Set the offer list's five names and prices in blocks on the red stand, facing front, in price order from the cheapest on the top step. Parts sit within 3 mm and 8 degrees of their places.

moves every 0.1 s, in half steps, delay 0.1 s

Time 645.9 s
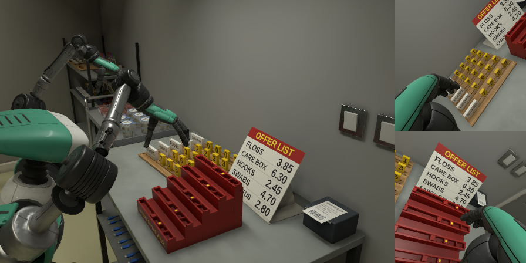C520 R473593487500600500598500520096t515488623i521606624m504606625r487607622l472604602e440576404 L412571581501600500402501479096t515512623i521394624m504394625r487393622l472396602e332584566

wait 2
Li501500500r500511501l500502501
Li502500500m501500500r500542494l502524507
Li502500500m502500500r502563467l506554496
Lr503550448l507560468
Ll505537455
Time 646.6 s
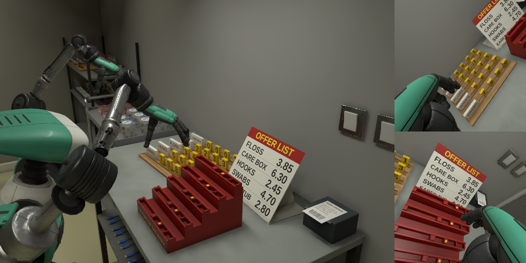C520 R473593487500600500598500520096t515488623i521606624m504606625r487607622l472604602e440576404 L411571581501600500402501479096t515512623i523395624m505394625r488451602l476439605e332584566

Ll501510465
Ll500500486
Li500502501r500499495l500499495
R499498494 Lt500494501i500509501m500506500l500500497
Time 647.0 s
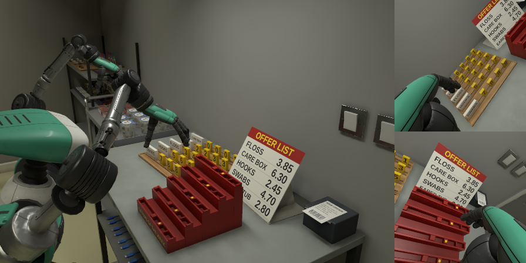C520 R473593487500600500598500520096t515488623i521606624m504606625r487607622l472604602e440576404 L411571581501600500402501479096t515512623i523394624m506394625r490461570l478462562e332584566

R499494485 Lt500489501i500514501m500512500
R500488471 Lt500488501i501512500m500512500
R501482455 L499498498t500487500i501510500m500512500
R502474437 Lt500488500i500511500m500512500
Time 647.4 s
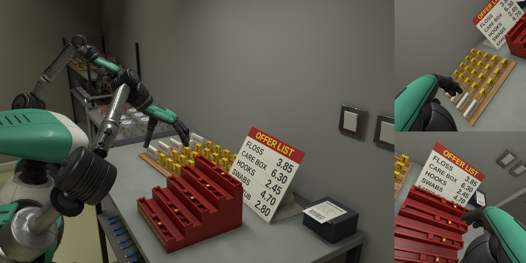C520 R473591483500600500598500520096t515488623i521606624m504606625r487607622l472604602e440576399 L412571581501600500402501479078t515500624i524409625m506406625r490460566l478461560e332585566

R501470422 Lt500487500i500511500m500512500
R501466413 Lt500487500i500511500m500512500
R502464406 Lt500489500i500511500m500512500
R502460402 Lt500490500i500506500m500510500
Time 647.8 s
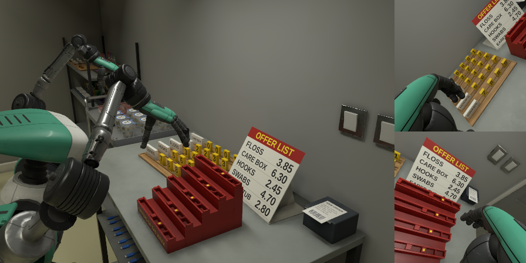C520 R474585467500600500598500520096t515488623i521606624m504606625r487607622l472604602e438578386 L412571581501600500402501479047t515484624i524423626m506421625r490460566l478461560e332584566

R503460397e477508436 Lt500498500i500504500m500505500
R500460396 Lt500497500i500502500m501503500
R501460398 Lt500498499i500504499m500502499
R501464404 Lt501488497i499507498m500506498r500500498l501499498
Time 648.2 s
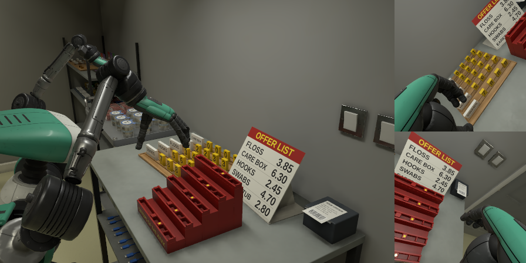C520 R474577445500600500598500520096t515488623i521606624m504606625r487607622l472604602e433581374 L411571581501600500402501479034t515478624i524429626m506429625r490460566l478461560e332584566

R503466412 Lt500498500i500501500m500501500r500500499l501500500
R504470423 Lt500502501i500497501m500498501r500500501
R502474433 Lr500500501l500500501
R499480450
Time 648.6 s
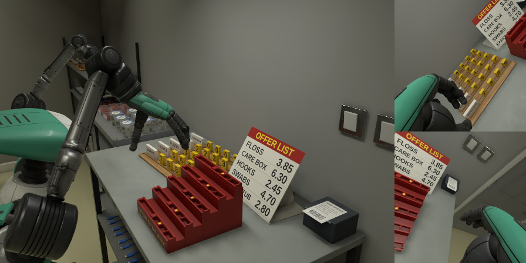C520 R474570428499600500598501520096t515488623i521606624m504606625r487607622l472604602e430583367 L412571581501600500402501479030t515475624i524431625m506430625r490460566l479461560e332584566

R500486467
R500492482
hold
hold
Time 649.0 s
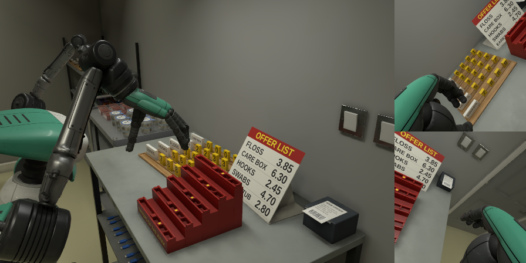C520 R474568421499600500598501520096t515488623i521606624m504606625r487607622l472604602e429583366 L412571581501600500402501479032t515477624i524430626m506429625r490460566l479461560e332584566

hold
R498492501 L497494499e503502507
R495478498499500498500e502486504 L493480499e506496517
R493462499e499470503 L491464500499500498500e504482522
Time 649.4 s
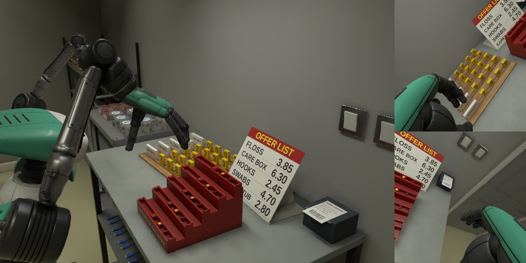C520 R474566421500600500598500520096t515488623i521606624m504606625r487607622l472604602e429582366 L411569581501600500402501479032t515477624i524430626m506429625r490460566l479461560e333584568

R491448500501500497500e497458504 L493450499e503466521
R493440499e498452510 L495442498e505454515
R497450499e497454508 L497450499502500499500e501454511
R503460501e495458504 L503460501e494458507
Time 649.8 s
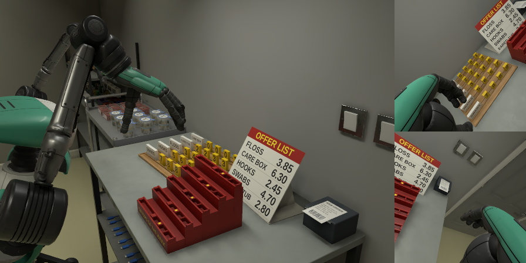C520 R472554421501600500598499520096t515488623i521606624m504606625r487607622l472604602e429572368 L409558581502600501402502479032t515477624i524430626m506429625r490460566l479461560e333575571

R503464501e496462502 L503464501500500500500e494458507
R503460501e497460504 L503460501e496454506
R502458499e497460504 L502458499e496454506
R502460499e497460504 L503460501e496454506
